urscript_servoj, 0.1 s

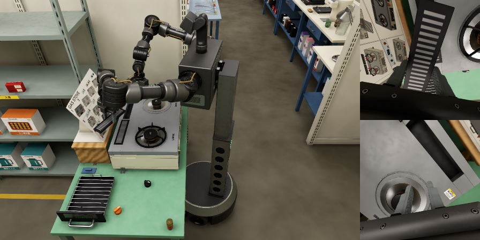R joints 110 -2 -112 103 -56 11 -59, 452 39 1117, 3 13 -99, 97 -25 0, 30. L joints 120 50 -119 114 -75 10 49, 494 367 1170, 11 -1 -99, -97 21 -11, 53. Torso joints 887. Base. Camera -246 1326 2120, 24 -72 -65, -96 -29 -4
servoj([1.9210, -0.0309, -1.9581, 1.8057, -0.9857, 0.1846, -1.0334]) # right
rq_move(185) # right
servoj([2.1029, 0.8802, -2.0790, 1.9935, -1.3028, 0.1739, 0.8548]) # left
rq_move(132) # left
set_torso([0.887])
set_base([0.000, 0.000, 0.0000])

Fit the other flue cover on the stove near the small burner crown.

servoj([1.9214, 0.0688, -2.0047, 1.8728, -1.0038, 0.1743, -1.0913]) # right
servoj([2.0359, 0.7527, -2.0297, 2.0269, -1.2709, 0.1600, 1.1067]) # left
rq_move(155) # left
set_base([0.000, 0.000, 0.0003])
